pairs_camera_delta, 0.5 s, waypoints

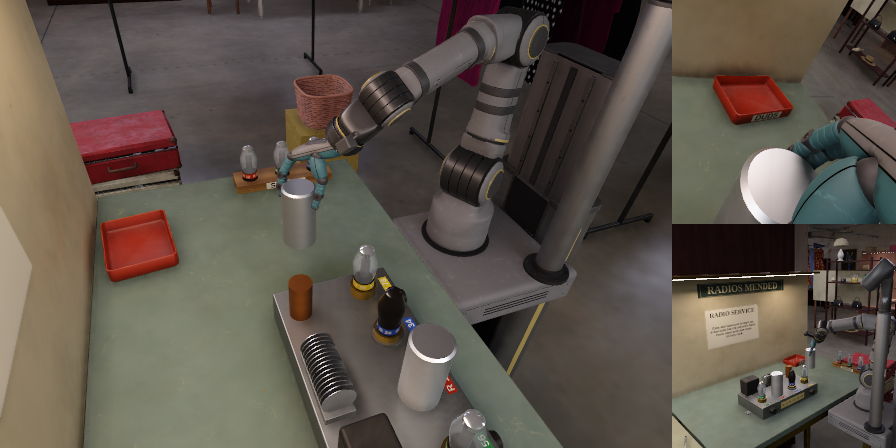R -61 -46 752, -20 90 38, -85 -35 39, 51, tips 12 9 104, 17 72 105, 3 72 105. Base. Camera 618, 4 -78 -62

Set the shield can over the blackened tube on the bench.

position x=-5 y=+69 z=+58 rotation rx=+0.0 ry=+2.9 rz=+2.4 grip=-14 thumb thumb_x=+3 thumb_y=+40 thumb_z=-13 index index_x=-1 index_y=-27 index_z=-5 middle middle_x=+1 middle_y=-15 middle_z=-3 | base forward=+0 left=+0 turn_left=+0.0
